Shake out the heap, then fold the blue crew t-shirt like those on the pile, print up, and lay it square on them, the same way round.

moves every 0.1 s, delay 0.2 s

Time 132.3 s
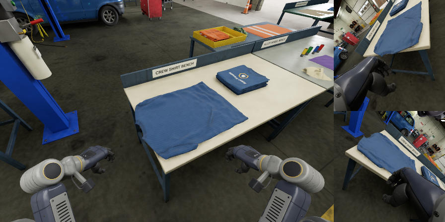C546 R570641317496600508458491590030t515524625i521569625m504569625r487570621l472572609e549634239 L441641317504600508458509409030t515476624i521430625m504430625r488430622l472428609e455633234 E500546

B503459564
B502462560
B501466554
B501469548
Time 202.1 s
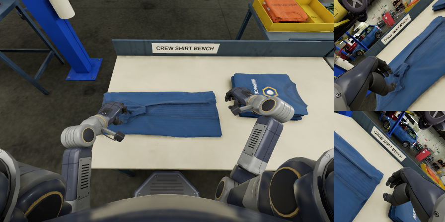C560 R576640346497598518483482597022t515528624i521565626m504566626r487566621l472567609e554631252 L453642330507597525475526407025t515473624i521433625m504433625r488433622l473431609e444624220 E500560

hold
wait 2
B500497500
B500487500
B500472501
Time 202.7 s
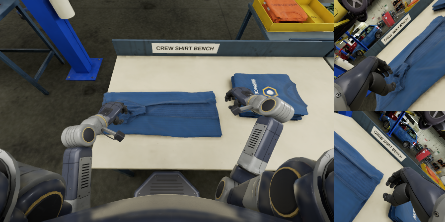C560 R576640346497598518483482597022t515528624i521565626m504566626r487566621l472567609e554631252 L453642330507597525475526407025t515473624i521433625m504433625r488433622l473431609e444624221 E500560

B500459501
B500450501
B500444501
B501443502
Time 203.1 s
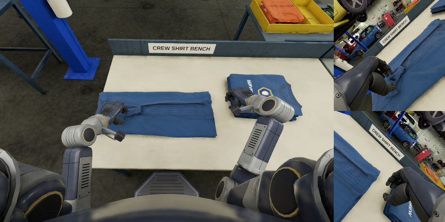C560 R577640346497598518483482597022t515528624i521565626m504566626r487566621l472567609e559631252 L454642330508597525475526407025t515473624i521433625m504433625r488433622l473431609e448624221 E500560

B501446502
B500454502
L498500499 B500464501
B500477500
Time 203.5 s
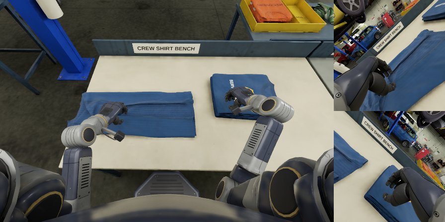C560 R575640346496598518483482597022t515528624i521565626m504566626r487566621l472567609e556631252 L453642330507597525475526407025t515473624i521433625m504433625r488433622l473431609e445624220 E500560

hold
L496501499
hold
hold
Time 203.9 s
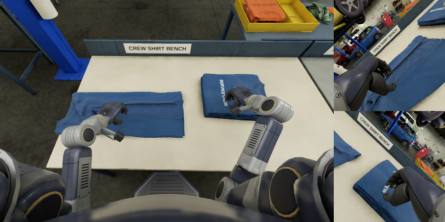C560 R574641346496598518483482597022t515528624i521565626m504566626r487566621l472567609e552631252 L452642330507597525475526407025t515473624i521433625m504433625r488433622l473431609e441624220 E500560

hold
hold
hold
hold
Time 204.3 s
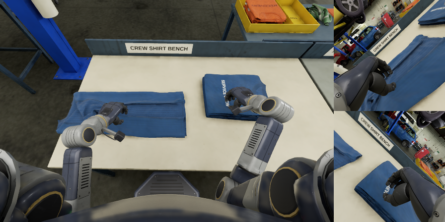C560 R576640346497598518483482597022t515528624i521565626m504566626r487566621l472567609e555631252 L453642330507597525475526407025t515473624i521433625m504433625r488433622l473431609e444624220 E500560

hold
R496499503500497500500t500496500i500504500m500503500r500504500l500504500 L506500497499503501500t500505500i500496500m500495500r500495500l500495500
R493499507499493500500t500490500i500510500m500509500r500510500l500511500 L514499495499507502500t500509500i500492500m500491500r500491500l500491500
R490500510498490499500 L521499494498510502500t500508500
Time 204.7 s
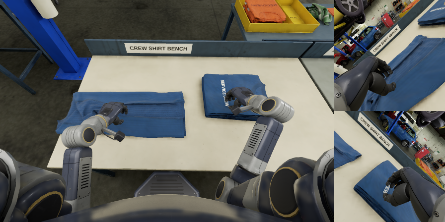C560 R576640346497598518483482597022t515528624i521565626m504566626r487566621l472567609e555631252 L453642330507597525475526407025t515473624i521433625m504433625r488433622l473431609e444624220 E500560

R487500513498488499500 L526500494497512503500
R484499513497487500500 L528500493497513503500
R483499513497486500500 L528500493497514503500
R483499512498486499500 L527499493497514503500
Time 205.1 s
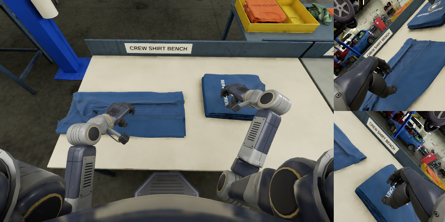C560 R571640351495599515470485594040t515519624i521574626m504574626r487576621l472578609e557630259 L462642328507598521461522410041t515481624i521425625m504425625r488424622l473422610e442625223 E500560

R483499512498487499500 L527500494496514504500
R483499512498487500500 L528500495496513503500
R482499512498487500500 L528500495497513503500
R481499512498487500500 L528500495497514503500
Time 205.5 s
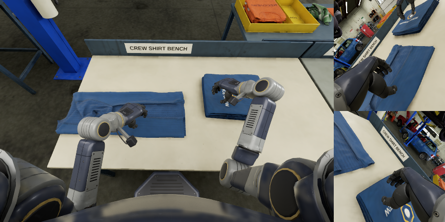C560 R564640356494599509451489586041t515519624i521575626m504575626r487576621l472578609e560629268 L474642325505599515442515420042t515482624i521425625m504424625r488424622l473422610e442627229 E500560

R481499511497487499500 L528500496497514503500
R481499511498487499500 L528500497497513503500
R481499511498486500500 L528501497497513503500
R480500511499486500500 L528502497497513502500
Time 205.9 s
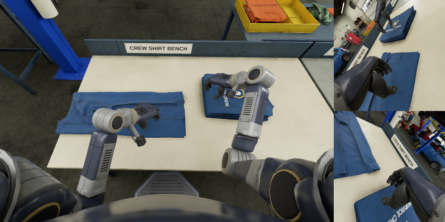C560 R556640362493600503434493575041t515519624i521575626m504575626r487576621l472578609e562626277 L486642323503600509426508433042t515482624i521425625m504424625r488424622l473422610e444630238 E500560

R478502510500486500500 L529502498498512502500
R476505510501486500500 L531504498498512501500
R475508510502486500500 L532506498498512501500
R474511509501486500500 L532509499499511501500
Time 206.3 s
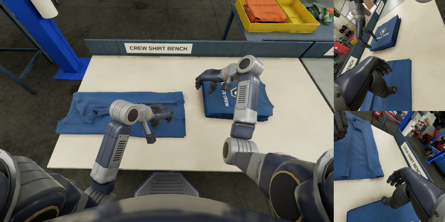C560 R547641367493600500420495559041t515519624i521575626m504575626r487576621l472578609e563622285 L499643322500600504414502448042t515482624i521425625m504424625r488424622l473422610e449631248 E500560

R474514509501486500500 L531511500499511501500
R475516508502486500500 L529513500498512501500
R477519506502487500500 L525515500498511501500
R480521504501489500500 L519518499499510500500
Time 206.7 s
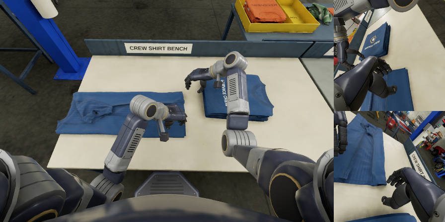C560 R535646371493600500409494540041t515519624i521575626m504575626r487576621l472578609e562618291 L513648322498600502407499464042t515482624i521425625m504424625r488424622l473422610e453631256 E500560

R483523501501491500500 L514521498500508500500
R488523499501494500500 L509522499500504500500
R493521499 L504521499
R497512499 L501513499
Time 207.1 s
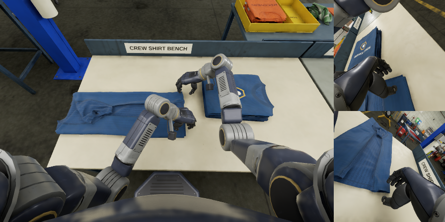C560 R527656374494600500403494523041t515519624i521575626m504575626r487576621l472578609e560615295 L522656321497600500402497479042t515482624i521425625m504424625r488424622l473422610e457630260 E500560

hold
hold
R500499499
hold
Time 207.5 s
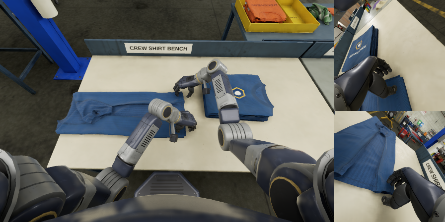C560 R525662374493600500403493521041t515519624i521575626m504575626r487576621l472578609e559616296 L524662321497600500402497480042t515482624i521425625m504424625r488424622l473422609e456630259 E500560

hold
hold
L499499499
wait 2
L500499499
hold
R499501499 L500501499
R499504499 L500504499
R500506499 L500506499
R500507499 L500506499
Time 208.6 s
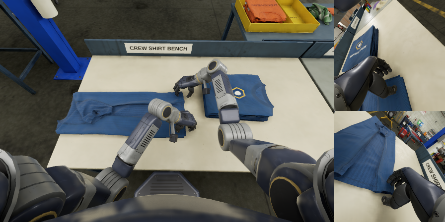C560 R525662374493600500403493522041t515519624i521575626m504575626r487576621l472578609e559616296 L523662321497600500402497480042t515482624i521425625m504424625r488424622l473422609e456630259 E500560

R500506499500500501500 L500506499
R500506499 L500507499
R500505499500501500500 L500505499
L500502499
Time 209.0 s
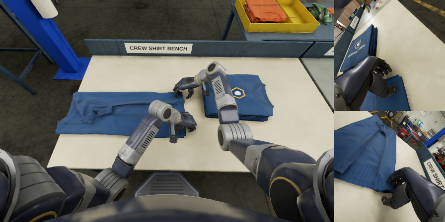C560 R525665374493600500403493521041t515519624i521575626m504575626r487576621l472578609e559616296 L524664321497600500402497480042t515482624i521425625m504424625r488424622l473422609e456630259 E500560

hold
hold
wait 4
R499501499 L500501499
R499502499
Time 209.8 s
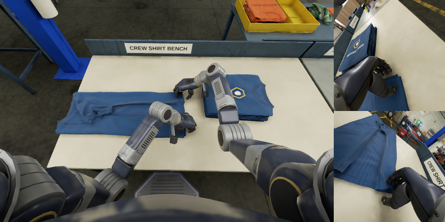C560 R525666374493600500403493522041t515519624i521575626m504575626r487576621l472578609e559616295 L524666321497600500402497480042t515482624i521425625m504424625r488424622l473422610e455630258 E500560

R499503499 L499501499
R500503499m500501500 L499501499
Ri500501500
L500501500
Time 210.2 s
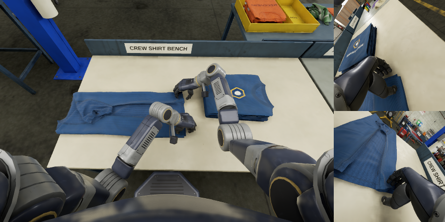C560 R525667374492600500403493522041t515518624i521575625m504575625r487576621l472578609e559616296 L524667322497600500402497480042t515482624i521425625m504424625r488424622l473422610e455630259 E500560

L500501500
Rm501501500
Rt499499500 L499501499
Lt500499500
Ri499500500
L500501500500501500500
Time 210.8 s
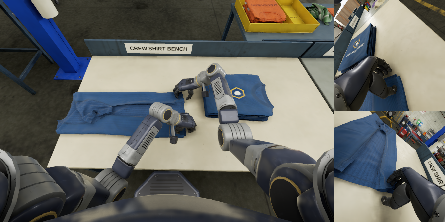C560 R525667374493600500403493522042t516519624i521575625m504575625r487576621l472578609e559616296 L524667322497600500402497480042t515482624i521425625m504424625r488424622l473422609e455630259 E500560

Rm500501500
hold
Rt498499501
hold
Rt499503500i501496500m499497500r500496500l500496500 Lt500496500i500504500m500504500r500505500l500503500
Rt499505500i501495500m499496500l500495500 Lt500495500m500505500r500506500
Rt500506500i500495500m500496501r500495500l501495500 Li500504500m500505500r500506500l500504500
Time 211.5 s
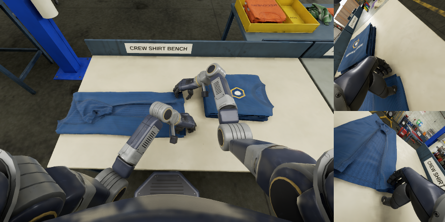C560 R525667374493600500403493522042t515519625i520575625m505576625r487576621l472578609e559616296 L524667322496600500402496481042t515482624i521425625m504424625r488424622l473422610e456630259 E500560

Ri500495500m500496501r500496500l501495500 Lt500495500i500504500m500505500r500506500l500504500
Rt500506500i500495500m500495500r500496500l500495500 Li500504500m500505500r500506500l500504500
Rt500506500i500494500m500494500r500496500l500495500 Lt500495500i500504500m500505500r500506500l500504500
Rt500507500i500494500m500494500r500496500l500495500 L500501499t500495500i500504500m500505500r500506500l500505500
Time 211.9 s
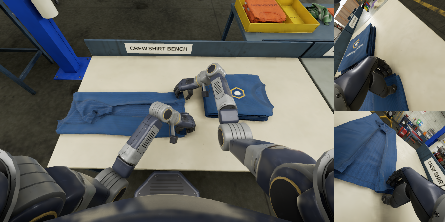C560 R525667374493600500403493522034t515522625i521570626m504571626r487571621l473572609e559616296 L524667322496600500402496481034t515479624i521430625m504430625r488431622l472426609e456630259 E500560

Rt500507499i500494500m500495500r500496500l500495500 Lt500495500i500504500m500505500r500506500l500505500
Rt500507500i500494500m500495500r500496500l500495500 L500501499t500494500i500504500m500505500r500506500l500505500
R500503498t500506500i500493500m500495500r500496500l500495500 Lt500494500i500504500m500505500r500506499l500506500
Rt500505500i500493500m500495500r500496500l500495500 Lt500494500i500505500m500505500r500506499l500506500
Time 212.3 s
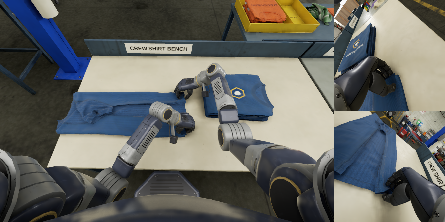C560 R525667374493600500403493522021t515528625i521564626m504565625r487565621l472566609e559616296 L524667322496600500402496481024t515475625i521435625m504437625r488439622l472432610e456630259 E500560

Rt500507499i500492499m500495500r500496500l500495500 Lt500493500i500505500m500506500r500506500l500506500
Rt500507499i500491499m500495500r500496501l500495500 Lt501493500i500505500m500506500l500506500
R501504498i500492499m500495500r500496501l500495500 Lt501492499i500505500m500506499r500505500l500506500
Rt500506500i500497499m500495500r500495500l500494500 Lt501491499i500505500m500506499r500505500l500506500
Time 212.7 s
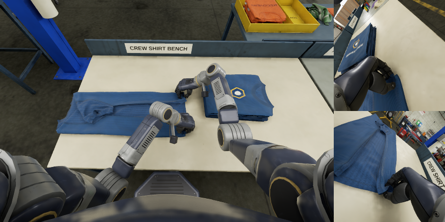C560 R525667374492600500403492522009t515534625i521558626m504559625r487560621l472559609e559616296 L524667322496600500402496481014t514471625i521440625m504443626r488446622l472439610e456630259 E500560

Rt500507500m500494500r500494500l500494500 L500501499t501496499i500506500m500506499l501506500
Rt500502499m500494500r500494500l501494500 Li500507499m500506499l501506500
Rt501511497i499493498m500497499r500492500 Li500508498m500506499
Rt502526490i498484495m501494496 Lt501494499i500504499m501502499
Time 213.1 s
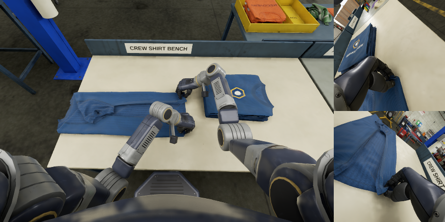C560 R525667374492600501403492522004t515537626i522555626m504555626r487554622l472553609e559616296 L524666322496600500402496481005t514467625i521445626m504448626r488452622l472447610e456630259 E500560

Rt504538481i498478491m501491494 Lt502480494i499508497m501504498
Rt506541478i498477489m501490494 Lt504467486i498514493m501507495
R500503498i499477489 Lt506459480i498520490m501511494
Lt506460480i498520490
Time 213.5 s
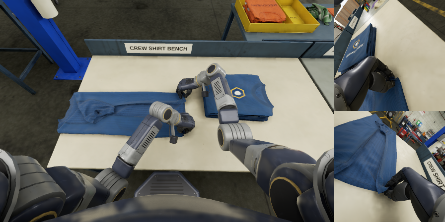C560 R525667374492600501403492522000t515538625i520553626m504553625r487547622l473549609e559616296 L524667322496600500402497481001t514466625i521450625m504450626r488453622l473451610e456630259 E500560

R500504498i498477489m500489495
Lm500512493
hold
Rt505541478
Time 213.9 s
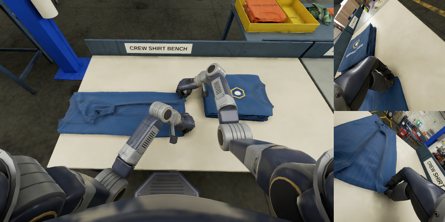C560 R525667374492600500403492522000t515539625i521553626m504553625r487547622l473549609e559616296 L524667322496600500402497481000t514464625i521449626m506449626r488453622l473451610e456630259 E500560

L500502500i498522489
hold
Ri498476489 Lm502512494
hold
hold
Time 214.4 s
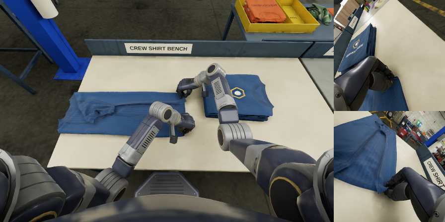C560 R525667374492600500403492522000t515539625i521553626m503552625r487547622l473549609e559616296 L524667322497600500402497481000t514464625i521449626m503450626r488453622l473451610e456630259 E500560

R501501498 L501498499t506461479
R504497498m502489495 L503495499500499500500
R507494498500499499500 L506492500
R509492497t505540478 L508491499
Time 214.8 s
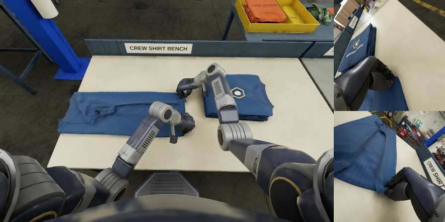C560 R525666374492600500403493522000t515539625i521553626m502552625r487547622l473549609e559616296 L524666322496600500402496481000t514463625i521449626m502451626r488453622l473451610e456630259 E500560

R511493498t505540478 L510492498
R512495498 L511495498
R513495499i497475488 L513497499
R513496500 L514497500
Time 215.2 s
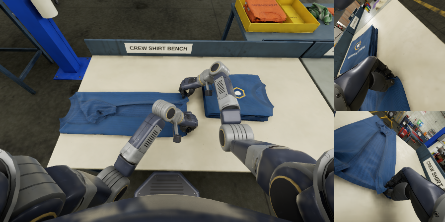C560 R529664373493600500403493522000t515540625i521553626m502552625r487547622l473549609e560616295 L527663321497600500402497480000t514463625i521448626m502451626r488453622l473451610e457630261 E500560

R511498500 L512498499
R509499499t505540478 L509499499
R505499499 L505499499
R501499499
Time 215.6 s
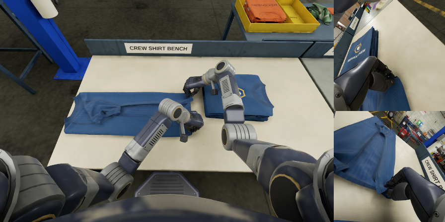C560 R535663373493600500403493522000t515541625i522553627m502552625r487547622l473549609e562615295 L533662321496600500402496480000t514463625i521448626m502451626r488453622l473451610e460629263 E500560

hold
hold
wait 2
R499499498
hold
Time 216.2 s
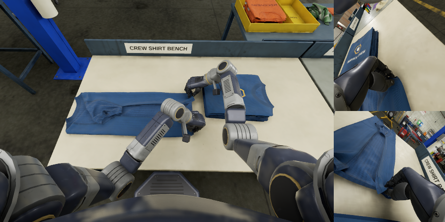C560 R536663374493600500403493522000t515541625i522553627m502552625r487547622l473549609e563615295 L534662321496600500402497480000t514463625i521448626m502451626r488453622l473451610e460629264 E500560

hold
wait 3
R497491499500500499500 L497492499501500500500
R494481499 L494482498502500499500
R490473500501500498500 L491475498502500498500
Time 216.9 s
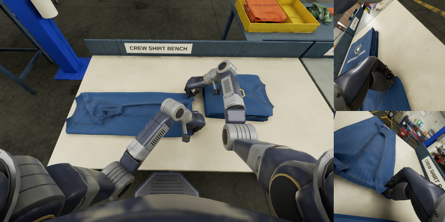C560 R536663373493600500403493522000t515541625i522553627m502552625r487547622l473549609e562615295 L534662321496600500402497480000t514463625i521448626m502451626r488453622l473451610e460629264 E500560

R486469500501500498500 L487471498502500498500
R483469500501501498500 L483470498502500498500
R481471500501501497500 L480472498502499498500
R477472500501501497500 L477473498501498498500
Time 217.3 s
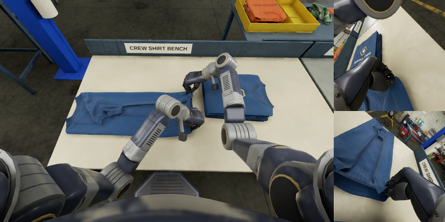C560 R532652374496600501402495522000t515541625i522553627m502552625r487547622l473549609e561615296 L531652321499600503402499480000t514463625i521448626m502451626r488453622l473451610e459629263 E500560

R474473500502502497500 L474474499501498497500
R471477499502502497500 L472477499502498497500
R469479499502502497500 L470480498501498498500
R469482499501502497500 L469483499501498498500
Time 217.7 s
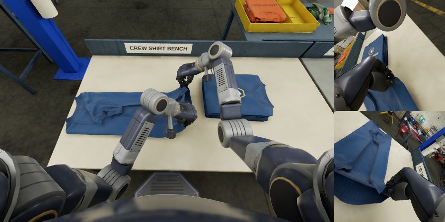C560 R522640374500600503403499524000t515541625i522553627m502552625r487547622l473549609e558613298 L521640321503600506403504478000t514463625i521448626m502451626r488453622l473451610e457630261 E500560

R468485499501502497500 L468486499501497497500
R467488499502503497500 L467488499501497497500
R467490499502503497500 L467490499500498497500
R471493499501502498500 L471493499500498498500
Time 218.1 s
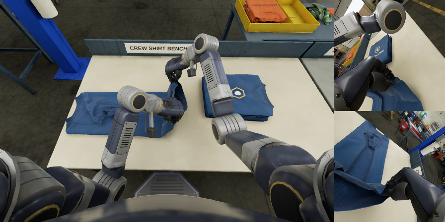C560 R509632374505600505404504527000t515541625i522553627m502552625r487547622l473549609e553611301 L508632321507599508404509474000t514463625i521448626m502451626r488453622l473451610e454630258 E500560

R478495499501502499500 L478496499500498499500
R489498499 L489498499
hold
R501499499500500500500
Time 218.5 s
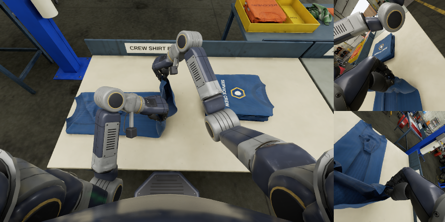C560 R497629374509599506405506531000t515541625i522553627m502552625r487547622l473549609e548608303 L496629321510599509405513471000t514463625i521448626m502451626r488453622l473451610e453631255 E500560

R501499499
hold
hold
R501500499
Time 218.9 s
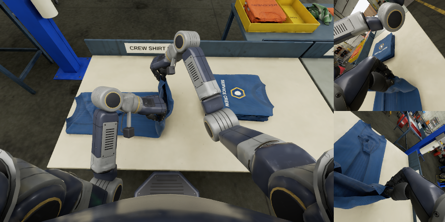C560 R496629374509599507405506531000t515541625i522553627m502552625r487547622l473549609e547608303 L495629321510599509405512471000t514463625i521448626m502451626r488453622l473451610e453631255 E500560

hold
R501499499
R501499499
hold
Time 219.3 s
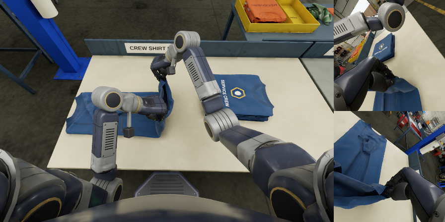C560 R496629374509599507405506531000t515541625i522553627m502552625r487547622l473549609e547608303 L495629321510599509405512471000t514463625i521448626m502451626r488453622l473451610e453631256 E500560

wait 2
B500502500
L500499499 B500509501
B499521502
B499534504
B498545505
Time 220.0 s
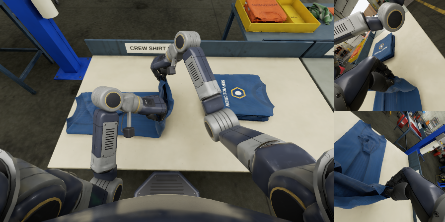C560 R496629374508599507405506531000t515541625i522553627m502552625r487547622l473549609e546608303 L494629321510599509405512471000t514463625i521448626m502451626r488453622l473451610e451631256 E500560

B498553506
R498499499500500499500 B498558506
B498560506
B497559506
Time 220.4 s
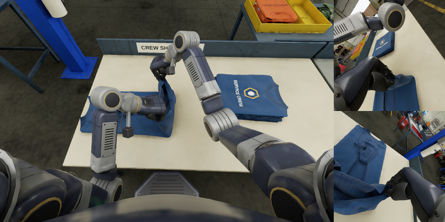C560 R495629374509599507405506531000t515541625i522553627m502552625r487547622l473549609e546608303 L494629321510599509405512471000t514463625i521448626m502450626r488453622l473451610e452631255 E500560

B497556506
B498550505
B499541505
B499531504
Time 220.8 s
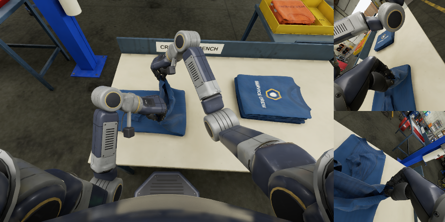C560 R496629374509599506405507531000t515541625i522553627m502552625r487547622l473549609e548608303 L495629321510599508405512471000t514463625i521448626m502450626r488453622l473451610e453631255 E500560

L504500500 B499519502
hold
hold
hold
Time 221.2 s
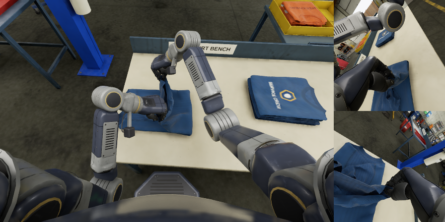C560 R497629374510599506405507531000t515541625i522553627m502552625r487547622l473549609e549608303 L496629321511599508405513471000t514463625i521448626m502450626r488453622l473451610e455631256 E500560

hold
hold
hold
hold
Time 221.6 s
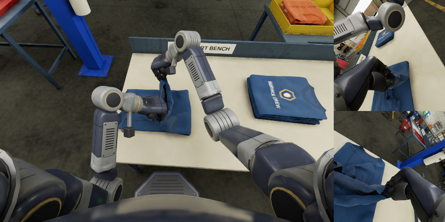C560 R496629375509599506405506531000t515541625i522553627m502552625r487547622l473549609e546608304 L494629321510599509405512471000t514463625i521448626m502450626r488453622l473451610e452631256 E500560

hold
hold
hold
hold
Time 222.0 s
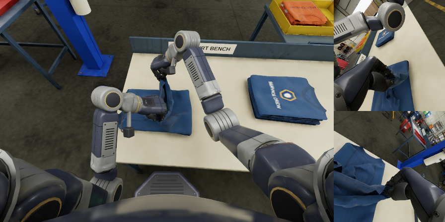C560 R496629374509599506405507531000t515541625i522553627m502552625r487547622l473549609e547608304 L495629321510599509405512471000t514463625i521448626m502450626r488453622l473451610e453631256 E500560

hold
hold
hold
R502499499 L501499499 B500500502
